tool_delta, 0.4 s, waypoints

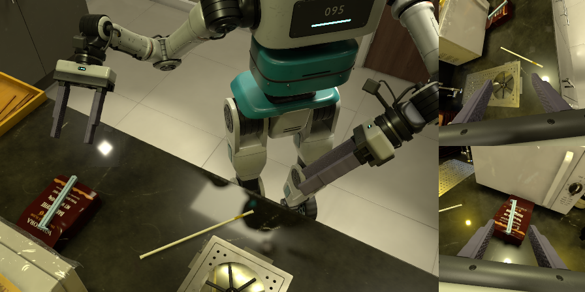R -329 685 622, -18 57 -80, -98 0 22, 70. L 180 646 474, -75 64 -17, 27 53 81, 80. Camera 839, 1 76 65, 100 -1 0

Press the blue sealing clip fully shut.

R506500483500500500500 L500500500
